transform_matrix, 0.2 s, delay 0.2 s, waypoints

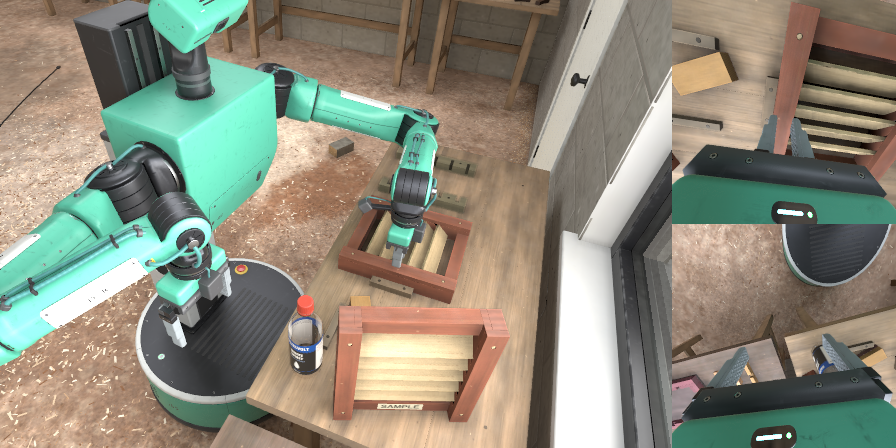R 313 -339 205, 0 0 -100, 0 100 0, 110. L 530 65 83, 0 1 -100, -10 99 1, 21. Base. Camera 717 -672 859, -32 67 -67, 89 46 4
right matrix: -1.000 0.001 -0.002 0.313 0.001 1.000 0.000 -0.339 0.002 0.000 -1.000 0.205; gripper: 0.110
left matrix: -0.995 -0.103 0.000 0.530 -0.103 0.995 0.005 0.065 0.000 0.005 -1.000 0.083; gripper: 0.021
base: 0.000 0.000 0.000

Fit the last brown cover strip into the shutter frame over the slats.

right matrix: -1.000 0.001 -0.001 0.312 0.001 1.000 -0.001 -0.339 0.001 -0.001 -1.000 0.204
left matrix: -0.995 -0.102 0.011 0.509 -0.102 0.995 0.004 0.064 -0.012 0.003 -1.000 0.123; gripper: 0.050
